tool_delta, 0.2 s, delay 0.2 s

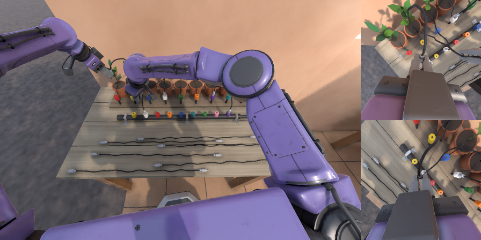R -207 446 447, -31 92 26, 49 -8 87, 12. L -337 373 528, 21 91 35, 69 11 -71, 12. Base. Camera 657, 0 82 57, 100 0 0

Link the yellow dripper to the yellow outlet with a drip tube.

R525482560501532514488 L515500574498531479488 B500500500
